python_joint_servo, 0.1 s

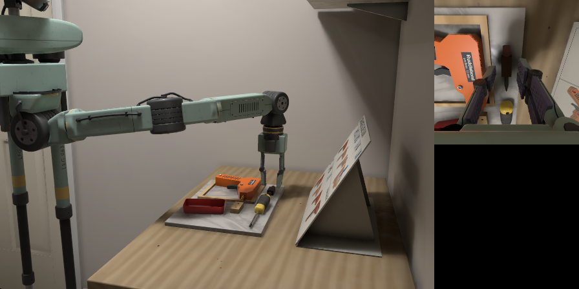R joints -21 97 -94 52 -82 91 -35, 687 492 57, 0 0 -100, 95 31 0, 37. Torso joints 607. Camera 1294 -687 449, -56 80 -21, 82 57 0
arm.servo_j([-0.361, 1.699, -1.643, 0.914, -1.425, 1.595, -0.609])
arm.gripper.move(0.037)
torso.move(0.607)

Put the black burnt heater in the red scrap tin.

arm.servo_j([-0.358, 1.681, -1.651, 0.924, -1.434, 1.576, -0.604])
arm.gripper.move(0.032)
